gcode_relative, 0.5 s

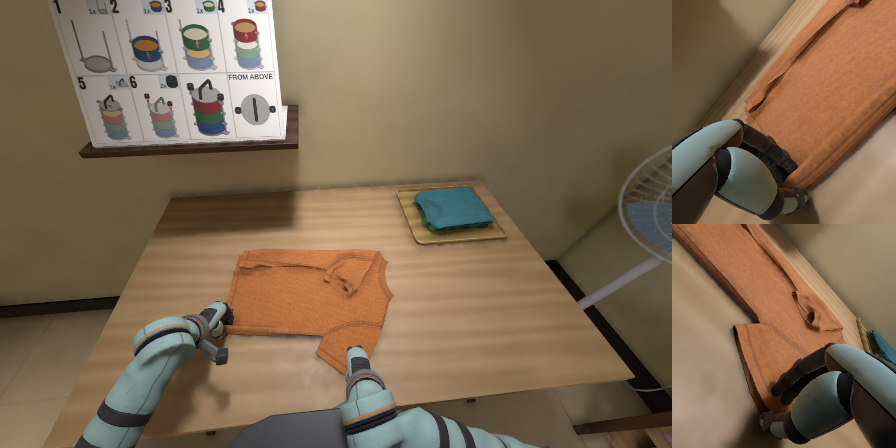R 252 -60 793, 1 0 -100, 99 -11 1, 18, tips 13 24 105, 18 55 105, 4 55 105. L 371 228 794, 0 -1 -100, -99 11 0, 16, tips 13 -25 105, 18 -53 106, 3 -54 105. Base. Head -5 42. Camera 120 -7 1404, 68 -7 -73, -9 -100 1

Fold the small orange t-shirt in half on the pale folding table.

T1 G91 G1 X4.4 Y-0.4 Z0.1 A0.0 B0.0 C0.0 S2.1
T1 M100 (thumb) -0.8 6.5 0.1
T1 M100 (index) 0.0 -6.6 0.1
T1 M100 (middle) 0.0 -6.0 1.0
T2 G91 G1 X4.1 Y-1.3 Z0.3 A0.0 B0.0 C0.0 S0.0
T2 M100 (thumb) 0.2 -6.6 0.1
T2 M100 (index) 0.0 7.8 -0.7
T2 M100 (middle) 0.1 7.9 -0.6
